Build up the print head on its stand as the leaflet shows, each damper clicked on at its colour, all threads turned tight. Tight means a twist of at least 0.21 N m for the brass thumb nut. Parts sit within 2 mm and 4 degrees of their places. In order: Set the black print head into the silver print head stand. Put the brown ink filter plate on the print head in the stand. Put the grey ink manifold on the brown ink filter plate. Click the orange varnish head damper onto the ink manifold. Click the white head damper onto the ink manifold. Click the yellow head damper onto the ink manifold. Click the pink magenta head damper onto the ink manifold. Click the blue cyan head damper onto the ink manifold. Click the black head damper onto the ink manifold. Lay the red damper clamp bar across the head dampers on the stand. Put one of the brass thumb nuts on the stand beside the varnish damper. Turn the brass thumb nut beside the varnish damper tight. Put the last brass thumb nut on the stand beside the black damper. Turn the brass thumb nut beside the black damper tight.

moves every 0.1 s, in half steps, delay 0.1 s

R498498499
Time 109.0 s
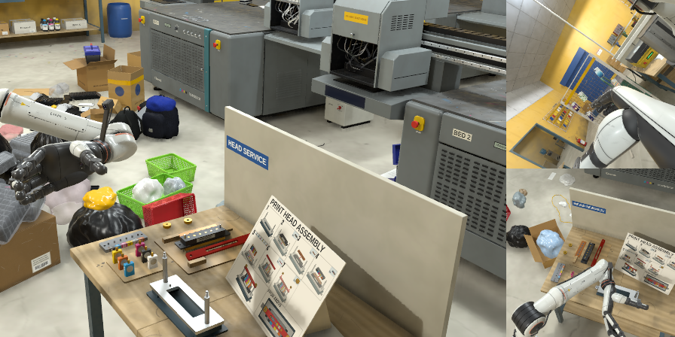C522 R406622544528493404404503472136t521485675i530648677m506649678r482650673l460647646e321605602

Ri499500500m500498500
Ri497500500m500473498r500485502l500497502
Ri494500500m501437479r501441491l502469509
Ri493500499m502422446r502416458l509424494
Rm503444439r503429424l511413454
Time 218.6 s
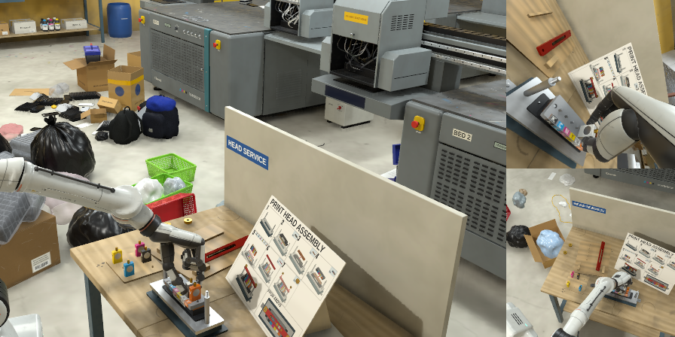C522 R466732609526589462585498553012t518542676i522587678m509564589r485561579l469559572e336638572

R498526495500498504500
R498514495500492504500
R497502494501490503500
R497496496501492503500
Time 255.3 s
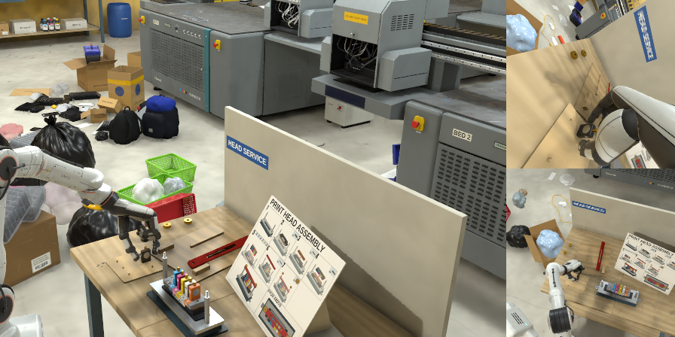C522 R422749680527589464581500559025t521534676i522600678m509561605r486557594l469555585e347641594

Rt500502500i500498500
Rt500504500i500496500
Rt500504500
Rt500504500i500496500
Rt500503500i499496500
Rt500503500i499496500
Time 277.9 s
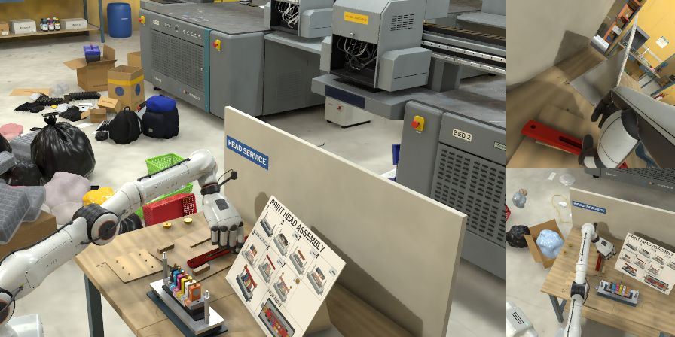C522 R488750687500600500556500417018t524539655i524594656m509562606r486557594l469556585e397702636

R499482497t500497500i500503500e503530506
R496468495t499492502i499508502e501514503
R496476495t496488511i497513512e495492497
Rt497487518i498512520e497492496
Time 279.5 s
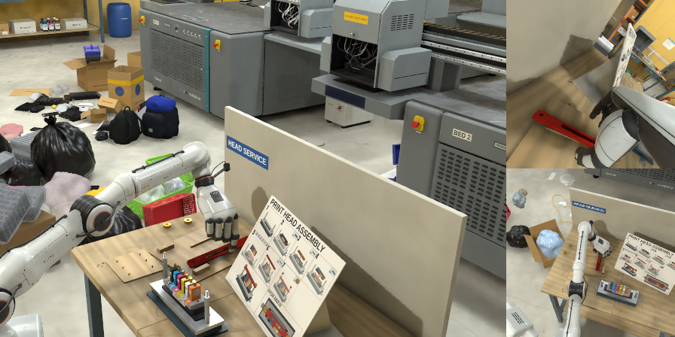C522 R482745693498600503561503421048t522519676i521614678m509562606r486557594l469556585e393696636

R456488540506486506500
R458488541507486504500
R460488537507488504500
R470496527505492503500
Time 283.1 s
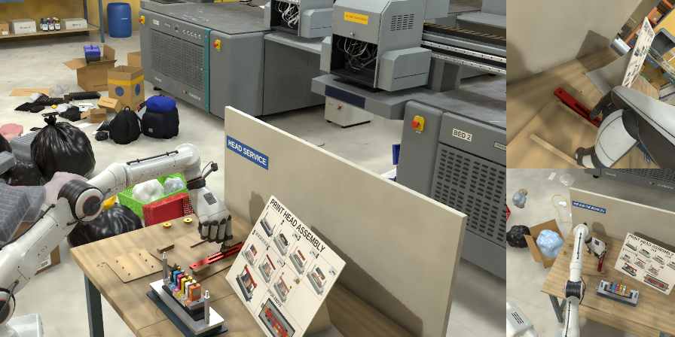C522 R476749698493599507571510431048t522519676i521614678m509562606r486557594l469556585e388682633

R499508497
R499508497
R499496497
hold
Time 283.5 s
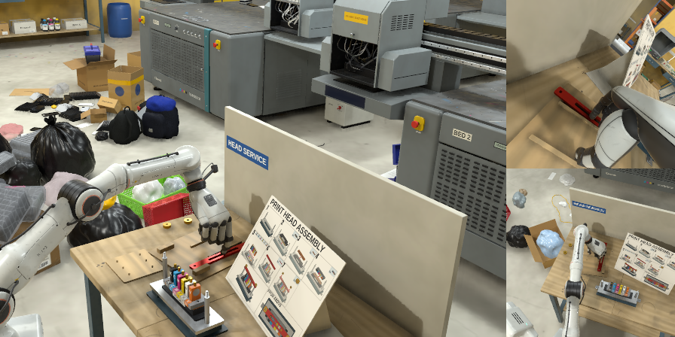C522 R476750698493600507572510431048t522519676i521614678m509562606r486557594l469556585e388682633

hold
hold
hold
hold
R501498494
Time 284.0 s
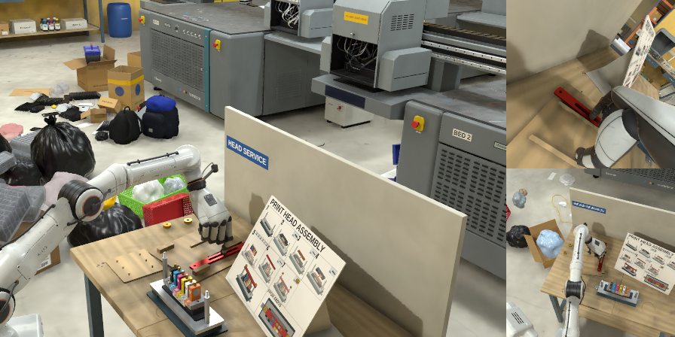C522 R476750698493599507571510431048t522519676i521614678m509562606r486557594l469556585e388682633

R506498489
R509498487
R511500488
R511500488i500503500
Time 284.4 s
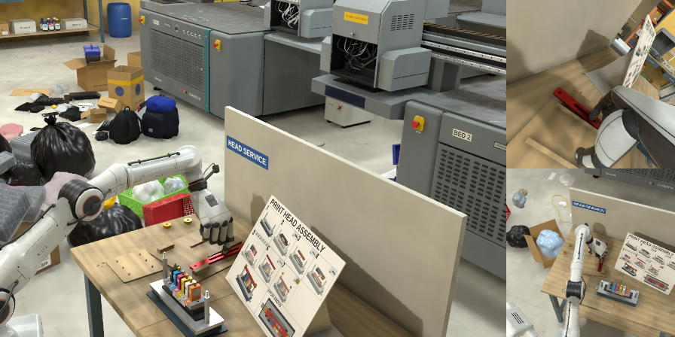C522 R477750697493599507571510431047t522519676i521612678m509562606r486557594l469556585e388682632

R509498487i500504500
R505484491i500505500
R500472496i500505500
R499476497
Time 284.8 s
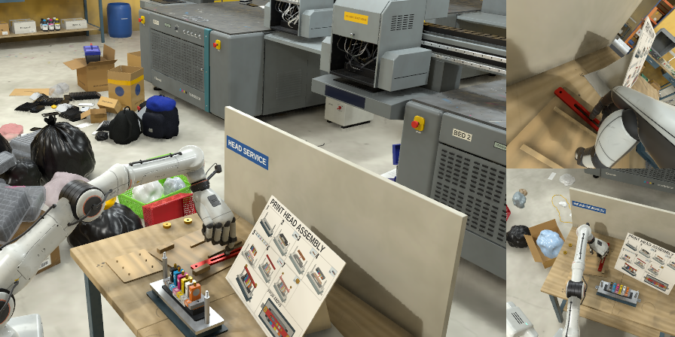C522 R479748695493599507572510431048t522519677i521615678m509562606r486557594l469556585e389682631

Ri500499500
hold
hold
R503498495498504499500t500502499i500497499
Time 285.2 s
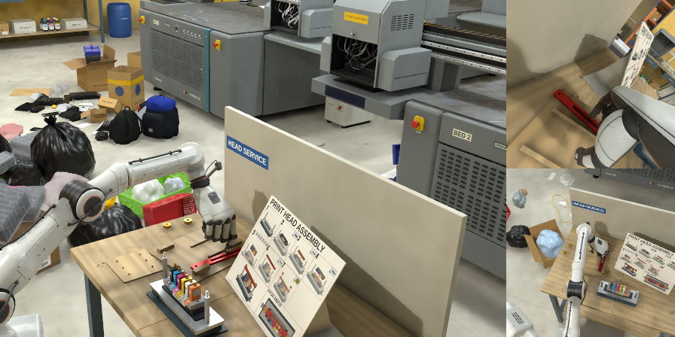C522 R479746695493599507571510431048t522519676i521615678m509562606r486557594l469556585e389682631

R508500489497506496500t500506492i500492488
R512502486497508496500t501511483i502488479
R511500488498508499500t501508483i502490481
R511502488496508498500t500503491i502490490
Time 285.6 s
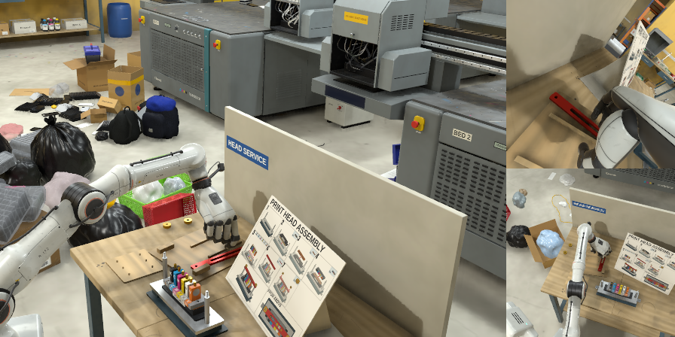C522 R481746693495600506568508427032t522529665i523602662m509562606r486557594l469556585e390684632

R509504487496508498500t501505493i501496498
R509502487497508496500t501509496i500495500
R512502486497508496500t501510495i499501501m500500498r500500498l501500499
R512502486496508498500t500498499i500498500m500500499r500500499l501500500
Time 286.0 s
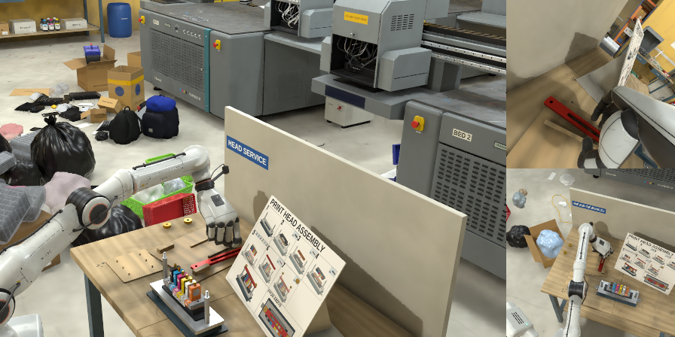C522 R484748691497600504564505423021t523536655i524596657m509562606r486557594l469556585e392688633

R509504487496508498500t500499500m500500501
R509504487496508498500t501502499i501495498m500500501
R509502487496508498500t501512497i502490496m500500496r500501497l500500497
R509506487496506498500t500502500i500498500m500501500r500500501l500499500
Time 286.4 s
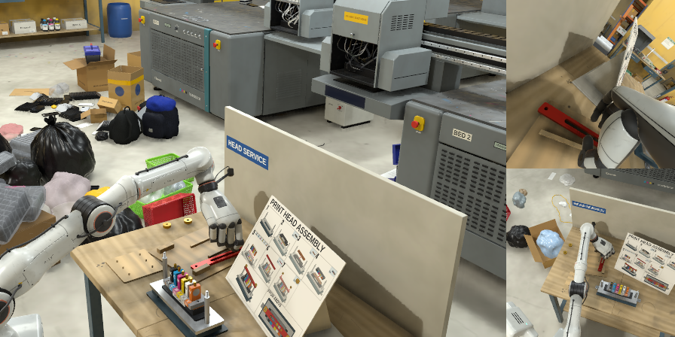C522 R487748688499600502559502419018t524538654i524593656m509562605r486557593l470556584e395695635

R506506489496504498500i499503501m500500501l500500501
R502504492i499506502l500500502
R500504496500502500500
R500504496
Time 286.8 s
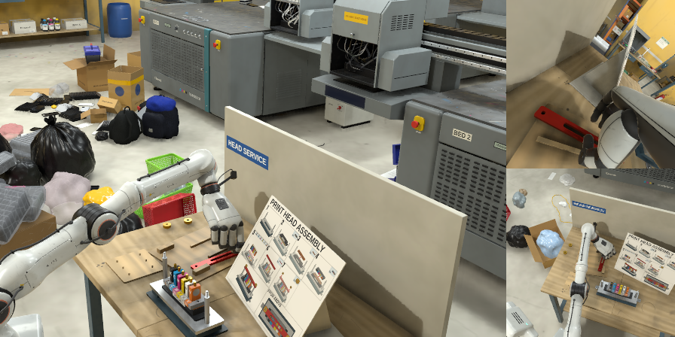C522 R488750687500600500556500417017t524539654i524594656m509562605r486557594l470556585e396702636

R499506497
R497504496
R497504496
R497504496
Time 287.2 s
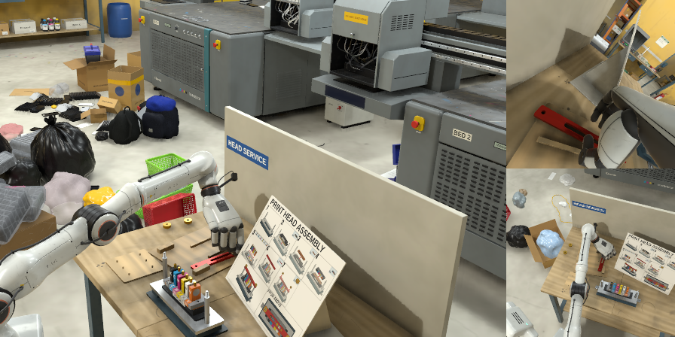C522 R488751687500600500556500417018t524539654i524594656m509562605r486557594l470556585e397703636

R499504497
hold
hold
R497498496
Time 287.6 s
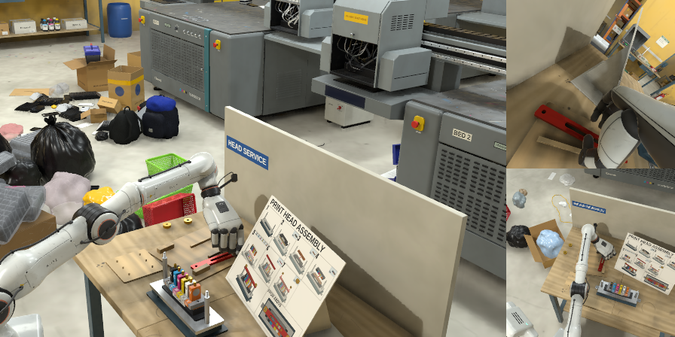C522 R489752687500600500556500417018t524539654i524594656m509562605r486557594l470556585e397702636

hold
hold
R496504500500494500500t501504500i500498500
R493512501500490500500t501505500i500499500r500500499
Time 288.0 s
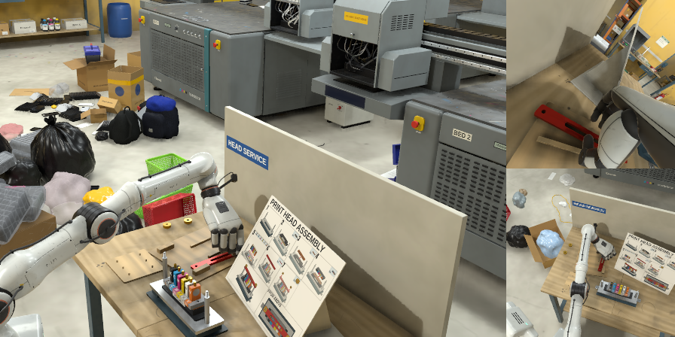C522 R489753687500600500556500417018t524539654i524594656m509562605r486557594l470556585e396701636

R492514502501488498500t501508498i500496498m500500497r500501497l500500498
R494512503501490498500t500499500i500499500m500501500r499500500l501500500
R496504500501494498500t500502499i500495499m500500498r500500499l501500499
Rt500506498i501492498m500500496r500500496l501501497
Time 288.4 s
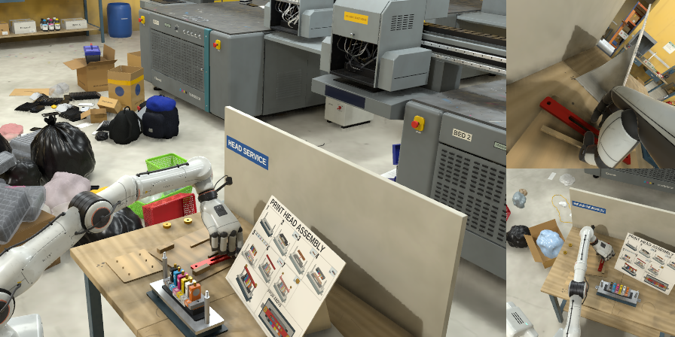C522 R487756688500600500563500422012t524544654i524592656m509562604r486557593l470556584e393692634

Rt501512496i502488496r500500496
Rt500497501i500502501m500500503r500500502l500500502
R498498499i499506503m500500503r500500503l500500503
Rm500500503r500500503
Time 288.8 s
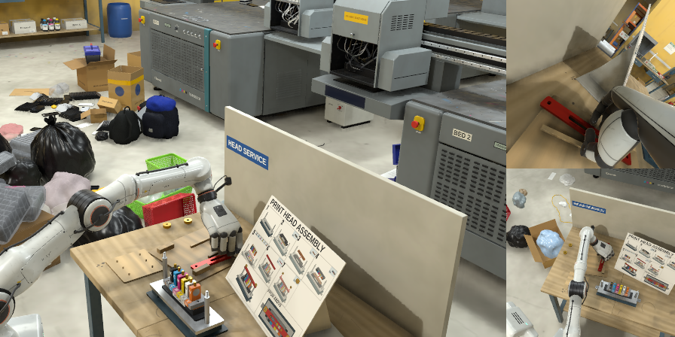C522 R487756688500600500563500422004t525549652i526586654m509561602r486557592l470556583e393690633

Rm500500502r500500501l500500501
Rr500500501
hold
R499500497
R497504496
R497506496
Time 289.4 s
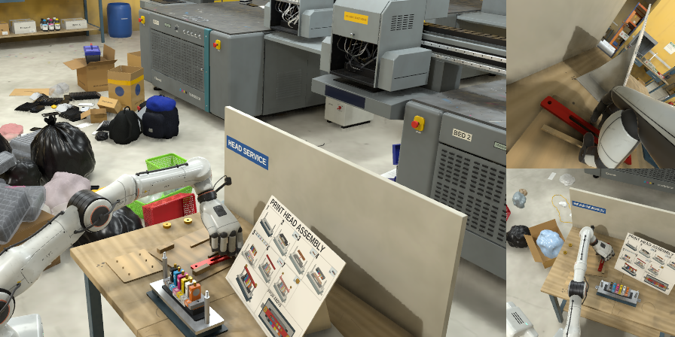C522 R487756688501600500563500422012t524542654i525591657m509561605r486557594l469556585e393690633

R499504497
R499504497t500499501
hold
Rt500499502
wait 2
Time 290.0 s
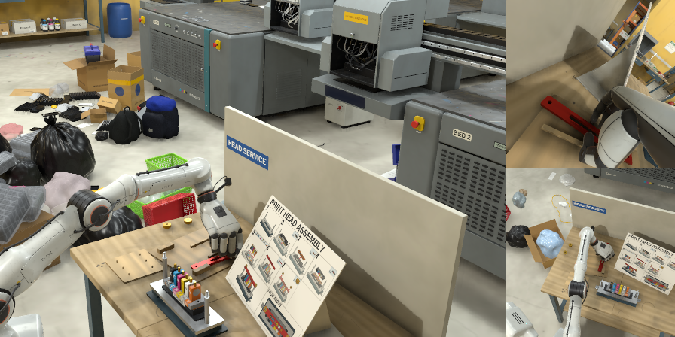C522 R487756688500600501563500422012t524543654i525591657m509561605r486557594l469556585e393690633

Rt500504501i500495500
hold
Rt500499500i500495500
Rt500499500i500499500
R499504497t501504498i501495497m500500498r500500498l501500498
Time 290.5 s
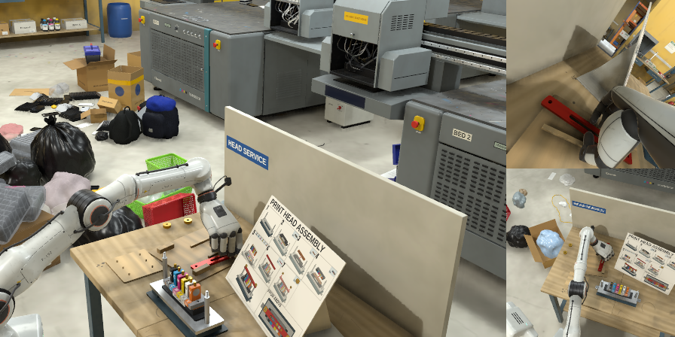C522 R487756688500600501563500422009t524544655i525587657m509561605r486557594l469556585e393690633

R497502496t501510496i502491495m500500495r500500496l501500496
Rt502513495i503487493r500500496
R499502497m500500495r500500496l501501496
Rt501514495i502486493m500500495r500500496l501501496
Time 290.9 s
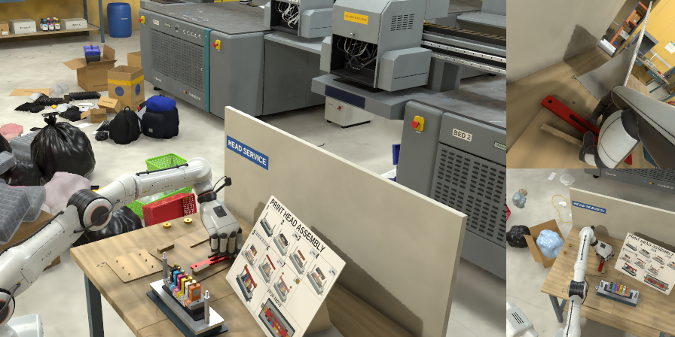C522 R487757688500600500563500422009t525544654i526587657m509561601r486557590l470556581e393690633

Rr500500496
Rm500500496r500501496l500501497
Rm500500496r500501496l500501497
hold
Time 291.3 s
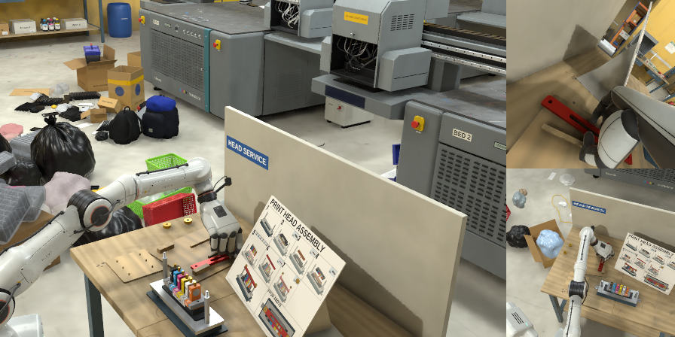C522 R487756688500600500563500422009t524544654i525587657m509562595r486557585l470558577e393690633

R499492497500500500500m500501496r499501497l500501497
R499482497
R496470491500498500500m500501497r499502498l500501498
R492458482500496500500m500502498r500502498
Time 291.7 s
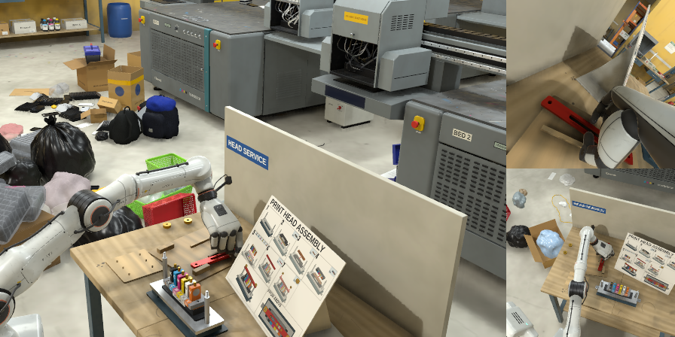C522 R487755688500600500563500422009t524544655i525587657m509562591r486558581l469559574e393690633

R489448469500488500500
R487448457497478501500r500502499l500500499
R482450449499472502500
R480456449499468502500
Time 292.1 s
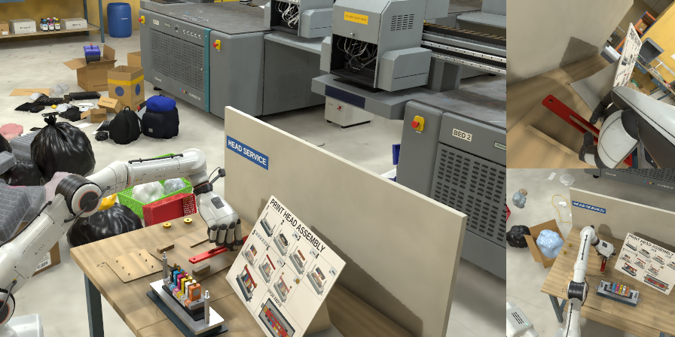C522 R485745681500600499572500431010t525544655i525587657m509564589r486561580l469559572e388676626

R480458449500466500500
R480460449498466499500
R480460449497466501500
R480464449497464501500
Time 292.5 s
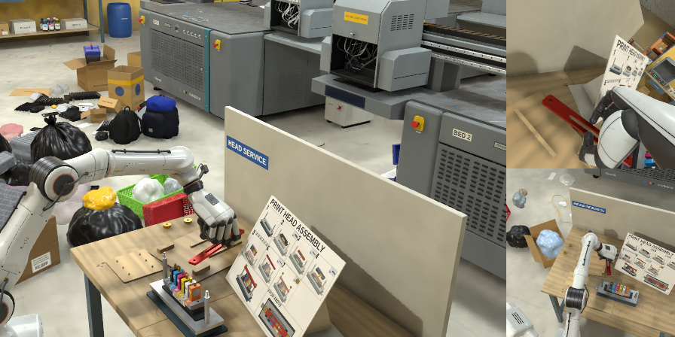C522 R480736670499600498588500452010t525544655i525587657m509564589r486561580l469559572e378657612

R483464448499466502500
R481464447499466502500
R482464445500466500500
R479466446500466500500
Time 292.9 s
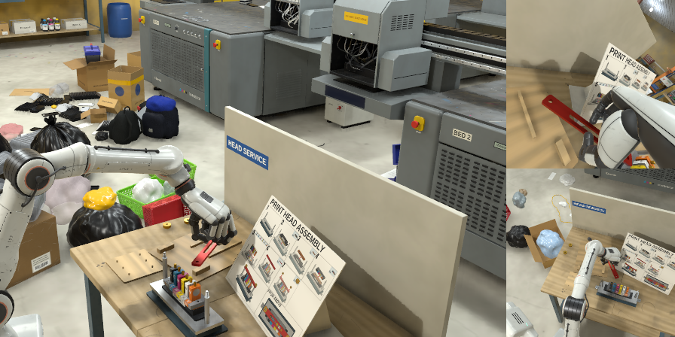C522 R477729659499600496598500478010t525544655i525587657m509564589r486561580l469559572e368647598

R479466446498466499500
R481466447498466499500
R480468444499466502500
R480468444499464502500
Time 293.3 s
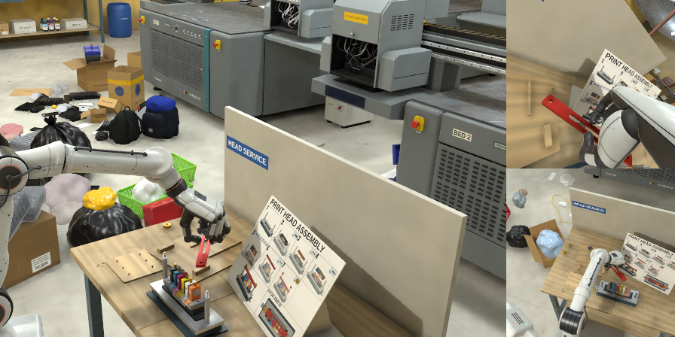C522 R472722647501600495600499505010t525544655i525587657m509564589r486561580l469559572e357641586

R479470446498466499500
R480470444498466499500
R478472443500466500500
R478472443500464500500
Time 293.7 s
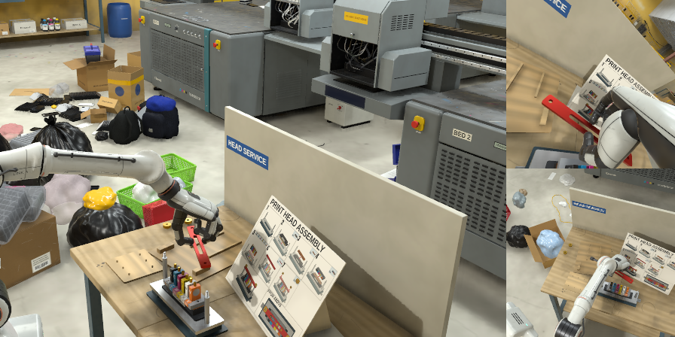C522 R468716635503600493595499532010t525544655i525587657m509564589r486561580l469559572e347639577

R479474441498466499500
R477478436499468502500
R476486435499474502500
R480500444499484502500
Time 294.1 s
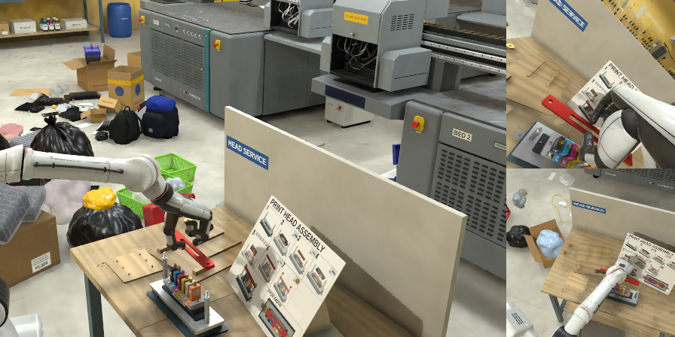C522 R464712621506600494583499555010t525544655i525587657m509564589r486561580l469559572e338638573

R486516463499494502500
R492528480499498502500
R497528494
R500518500
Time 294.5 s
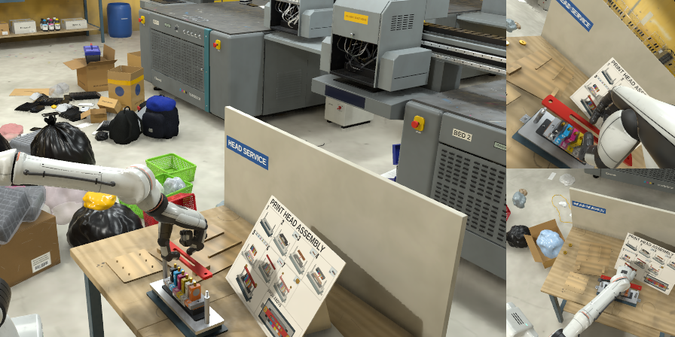C522 R461716615506600494580499560010t525544655i525587657m509564589r486561580l469559572e334638572

R500504500
hold
hold
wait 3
R499498502
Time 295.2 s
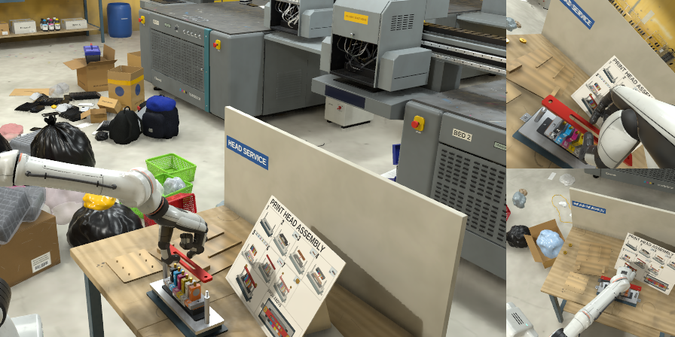C522 R461717615505600493580499559010t525544655i525587657m509564589r486561580l469559572e334638572

hold
hold
R498504499498498504500
R496510498496496507500
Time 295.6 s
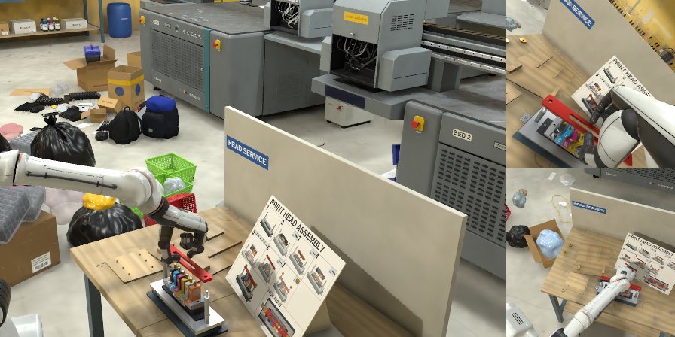C522 R461717615505600493580500560010t525544655i525587657m509564589r486561580l469559572e335638572

R496514498498496508500
R499512497
R500510500
R500506500
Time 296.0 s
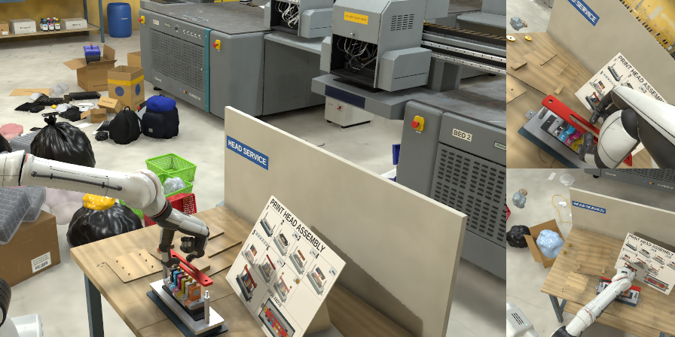C522 R461720615501600492579504561010t525544655i525587657m509564589r486561580l469559572e337638573

R500506500
R502504501
R500506500
R498506499
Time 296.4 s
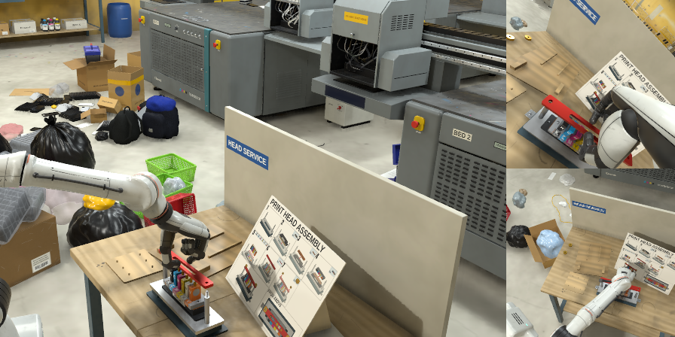C522 R461722615501600492579504561010t525544655i525587657m509564589r486561580l469559572e338638573

hold
hold
hold
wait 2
R498490499
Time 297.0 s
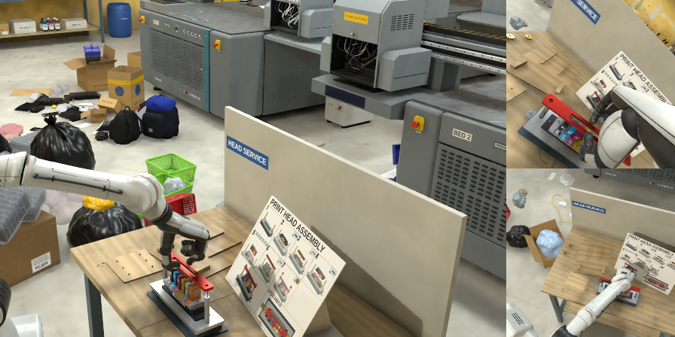C522 R461723615501600492579504561010t525544655i525587657m509564589r486561580l469559572e338638573

R498480499
R500476500
R500478500
R498486499
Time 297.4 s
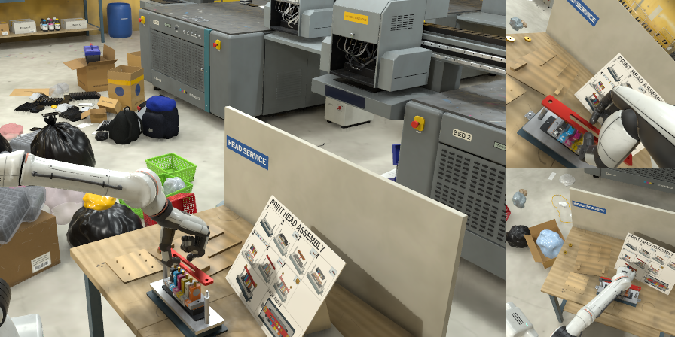C522 R461719615501600492579504561010t525544655i525587657m509564589r486561580l469559572e338638573

hold
hold
hold
hold
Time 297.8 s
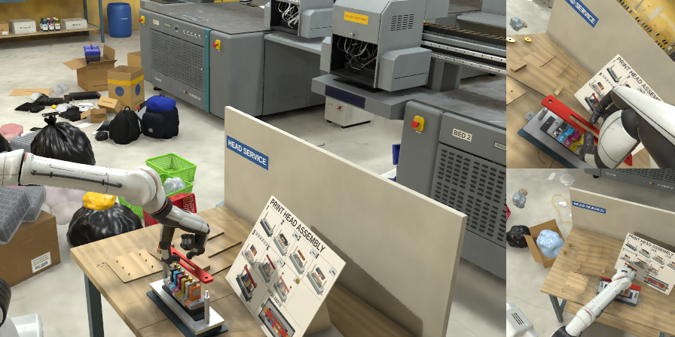C522 R461718615501600492579504561010t525544655i525587657m509564589r486561580l469559572e337638573

R498502495496502503500
R496506491493504505500
R497508494
R500506500497500501500
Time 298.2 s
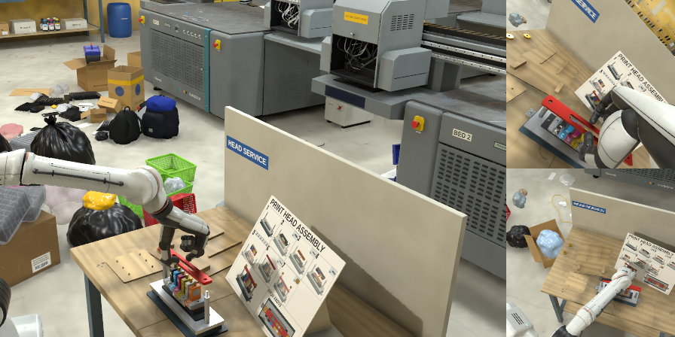C522 R460719614499599489580508560010t525544655i525587657m509564589r486561580l469559572e338638573

R502506501
R502504501
R502504501
R502502501
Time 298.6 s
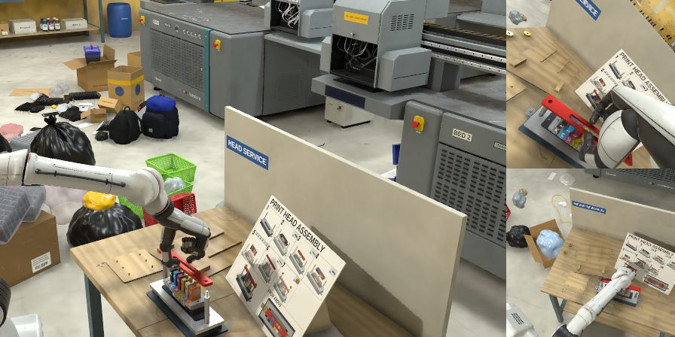C522 R461721614499599488580508560010t525544655i525587657m509564589r486561580l469559572e339638573

hold
R499498497t500514493i503487494
R497498496
R496498495
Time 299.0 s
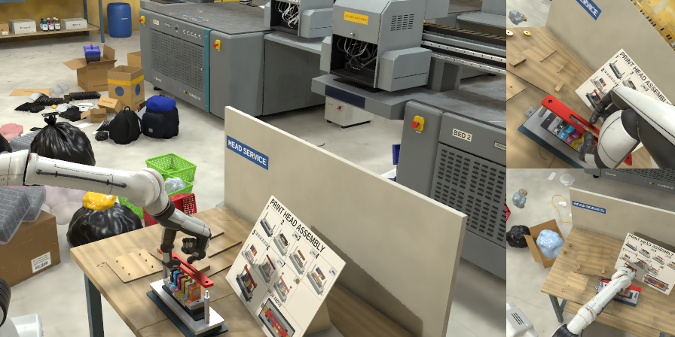C522 R461721614499599488580508560010t525544655i526587657m509564589r486561580l469559572e340638573

R496498495
R495498497
R495498497
R496500500
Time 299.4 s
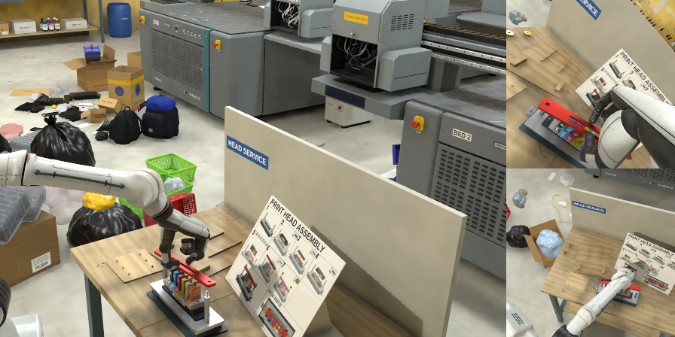C522 R460721614499599488580508560010t523545655i526587657m509564589r486561580l469559572e339638573

hold
R499498502
R501498503
hold
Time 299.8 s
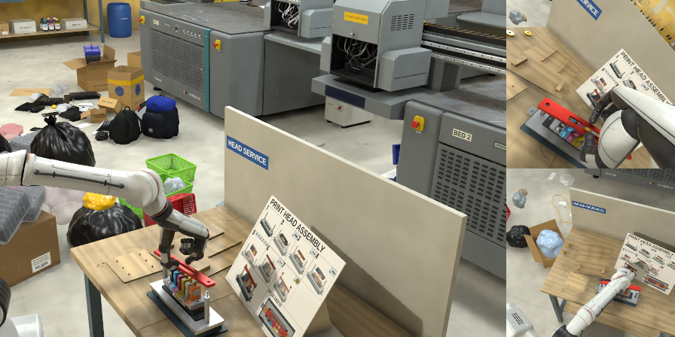C522 R460721614499599488580508560010t523545655i526587657m509564589r486561580l469559572e339638573

R504498502
R504498502
R503500499
hold
